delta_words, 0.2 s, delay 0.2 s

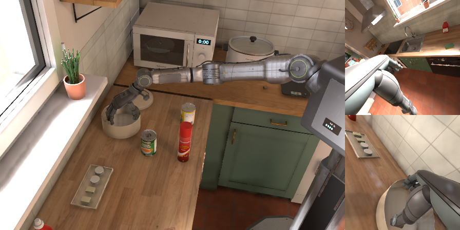R -198 1118 1263, 0 100 0, -95 0 -30, 96, tips 18 -1 148, 25 113 149, 5 113 149, -15 114 145, -33 115 127. L 621 604 354, 0 100 0, 83 0 56, 114, tips 18 13 147, 25 -124 148, 5 -124 149, -15 -125 145, -33 -123 122. Camera 1203, 3 65 76, 100 -4 0

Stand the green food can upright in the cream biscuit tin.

R right 8 down 20 near 28 cw 1 close 1t500500500i500500500m500500500r500500500l500500500 L right 0 tipaway 0
